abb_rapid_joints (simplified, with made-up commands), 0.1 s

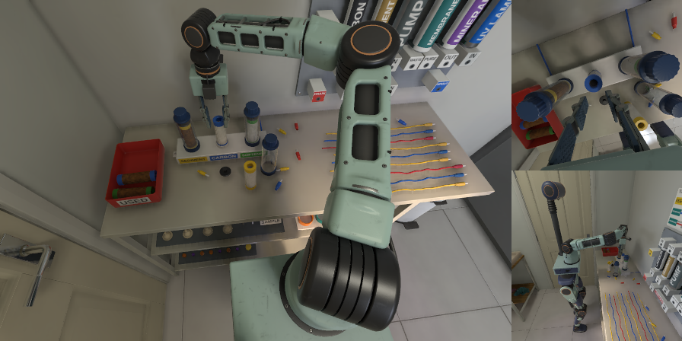R joints 26 73 84 89 -72 84 -114, 550 178 193, 0 1 -100, -7 -100 -1, 42. Torso joints 440. Base. Head -8 57. Camera -11 126 743, 54 -7 -84, -13 -99 0
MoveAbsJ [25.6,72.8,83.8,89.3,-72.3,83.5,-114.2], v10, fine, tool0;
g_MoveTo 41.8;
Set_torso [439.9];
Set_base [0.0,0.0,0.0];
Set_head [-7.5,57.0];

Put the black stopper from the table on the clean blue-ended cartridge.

MoveAbsJ [27.3,73.7,81.5,97.8,-74.2,79.5,-102.8], v400, fine, tool0;
g_MoveTo 37.8;
Set_base [0.2,0.1,0.0];
